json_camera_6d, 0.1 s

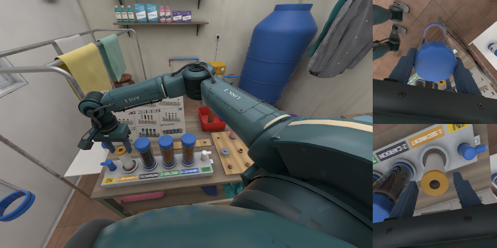R -259 101 491, -1 75 67, -100 -1 0, 56. L -390 80 191, 0 75 67, -61 -53 59, 57. Base. Head -35 42. Camera 565, 0 -74 -67
{"right": {"position": [-0.259, 0.101, 0.491], "rotation": [-0.007, 0.666, -0.746, -1.000, -0.008, 0.001], "gripper": 0.056}, "left": {"position": [-0.390, 0.080, 0.191], "rotation": [-0.790, 0.410, -0.455, -0.612, -0.526, 0.590], "gripper": 0.057}, "base": [0.000, 0.000, 0.000], "head": [-0.603, 0.733]}

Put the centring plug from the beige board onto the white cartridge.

{"right": {"position": [-0.248, 0.064, 0.460], "rotation": [-0.006, 0.666, -0.746, -1.000, -0.008, 0.002], "gripper": 0.056}, "left": {"position": [-0.390, 0.080, 0.190], "rotation": [-0.791, 0.410, -0.455, -0.612, -0.526, 0.590], "gripper": 0.047}, "base": [0.000, 0.000, 0.000], "head": [-0.602, 0.733]}
